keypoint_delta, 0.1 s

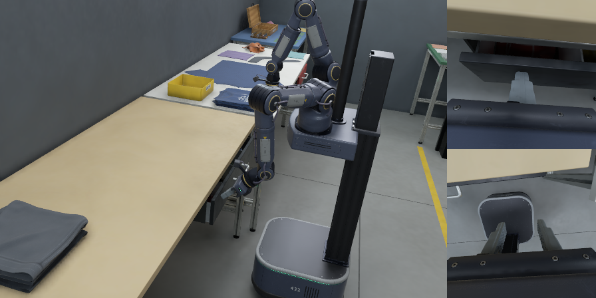R 292 721 2085, 0 100 0, 30 0 95, 51. L 79 925 1542, -67 71 20, 29 0 96, 0. Base. Camera 1633, 3 42 91, 100 -8 0

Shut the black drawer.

L493500503500498505498498496 B500500500
